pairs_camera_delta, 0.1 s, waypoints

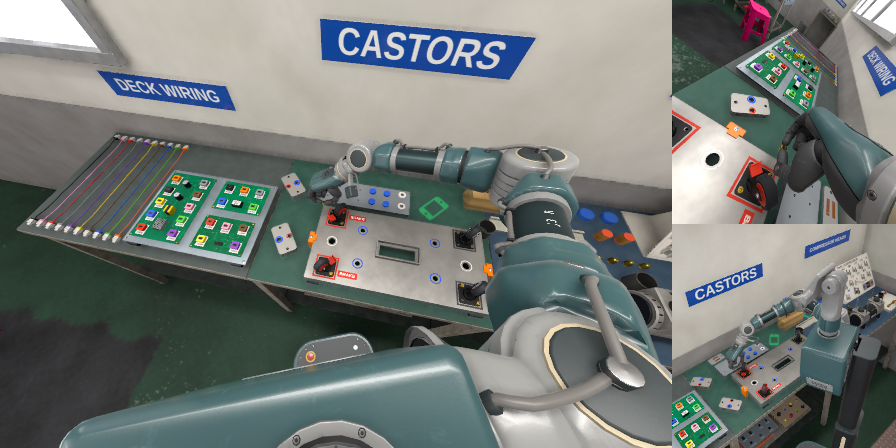R -39 -65 711, -2 54 84, -99 -15 7, 1, tips 18 34 107, 18 57 108, 6 44 71, -10 41 64, -21 39 57. Base. Head -10 60. Camera 719, 0 -50 -87

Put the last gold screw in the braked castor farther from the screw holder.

position x=-6 y=+70 z=-38 rotation rx=-0.4 ry=-9.3 rz=-15.2 grip=-1 thumb thumb_x=+0 thumb_y=+0 thumb_z=+0 index index_x=+0 index_y=-2 index_z=-1 middle middle_x=+0 middle_y=+0 middle_z=+1 ring ring_x=+0 ring_y=+0 ring_z=+0 little little_x=+0 little_y=+0 little_z=+0 | base forward=+0 left=+0 turn_left=+0.0 | head pan=+0.1 tilt=-0.1
